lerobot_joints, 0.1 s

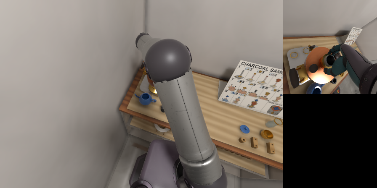R joints -51 46 -20 77 -27 60 102, 568 269 261, 0 0 -100, 64 -77 0, 52, tips 14 13 124, 24 80 125, 5 79 126, -10 41 57, -21 40 52. Torso joints 748. Base. Camera 6 181 857, 48 18 -86, 35 -94 0
{"j1.pos": -51.3, "j2.pos": 46.1, "j3.pos": -19.7, "j4.pos": 76.9, "j5.pos": -26.6, "j6.pos": 60.0, "j7.pos": 101.6, "grip.pos": 54, "thumb_x.pos": 13.9, "thumb_y.pos": 13.2, "thumb_z.pos": 124.3, "index_x.pos": 24.0, "index_y.pos": 80.1, "index_z.pos": 125.5, "middle_x.pos": 5.4, "middle_y.pos": 79.5, "middle_z.pos": 125.6, "ring_x.pos": -9.9, "ring_y.pos": 41.1, "ring_z.pos": 57.5, "little_x.pos": -21.4, "little_y.pos": 40.4, "little_z.pos": 52.3, "t1.pos": 747.6, "forward.pos": 0.0, "left.pos": 0.0, "turn_left.pos": 0.0}

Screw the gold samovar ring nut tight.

{"j1.pos": -50.7, "j2.pos": 47.8, "j3.pos": -19.2, "j4.pos": 72.9, "j5.pos": -25.2, "j6.pos": 66.1, "j7.pos": 105.4, "grip.pos": 38, "thumb_x.pos": 17.0, "thumb_y.pos": 35.6, "thumb_z.pos": 120.4, "index_x.pos": 22.7, "index_y.pos": 69.9, "index_z.pos": 124.4, "middle_x.pos": 5.5, "middle_y.pos": 68.7, "middle_z.pos": 123.1, "ring_x.pos": -9.9, "ring_y.pos": 42.0, "ring_z.pos": 55.8, "little_x.pos": -21.5, "little_y.pos": 41.4, "little_z.pos": 51.6, "t1.pos": 747.3, "forward.pos": 0.1, "left.pos": -0.1, "turn_left.pos": 0.0}
